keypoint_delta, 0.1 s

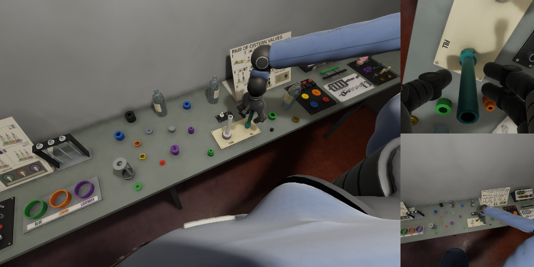R 255 775 605, 13 98 14, -72 -1 70, 40, tips 0 -32 177, 15 31 178, -15 31 178. Base. Head -21 57. Camera 889, 0 84 54, 100 0 0

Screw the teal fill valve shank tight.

R501519483514494546483494517t500500500m500500500 B500500500 E501500
